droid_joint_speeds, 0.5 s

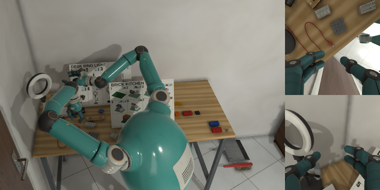R joints 130 70 -106 121 15 -60 -163, 653 -134 315, 97 15 -17, 16 -99 3, 49, tips 0 -34 146, 12 33 146, -12 32 146. L joints 140 48 -100 99 121 -76 65, 457 35 207, -1 0 -100, -99 11 1, 32, tips 0 25 145, 12 -24 147, -12 -24 147. Torso joints 419. Base. Camera -398 847 1416, 35 -66 -67, -87 -50 3

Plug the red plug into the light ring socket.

[-0.02, -0.01, -0.01, -0.01, -0.02, 0.00, 0.01, 0.61, 0.000, 0.000, 0.000, 0.000, 0.000, 0.000, 0.000, 0.000, 0.000, -0.20, -0.25, -0.46, 0.03, -0.19, 0.60, 1.50, 0.75, 0.000, 0.000, 0.000, 0.000, 0.000, 0.000, 0.000, 0.000, 0.000, 0.004, 0.000, 0.000, 0.000]
